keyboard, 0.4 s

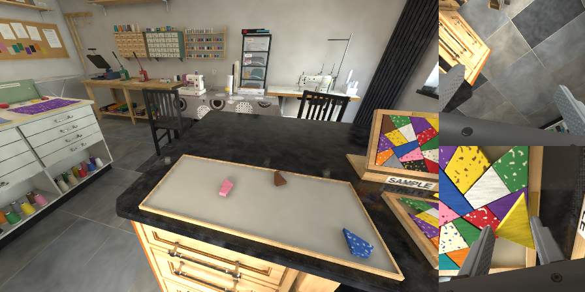R 642 339 301, 0 100 0, 8 0 100, 44. L -312 -21 -30, 0 100 0, -92 0 -39, 110. Base. Head -23 31. Camera 412, 0 51 86, 100 0 0

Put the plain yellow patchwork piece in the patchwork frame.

R> d33 f20 s12 e10 x6
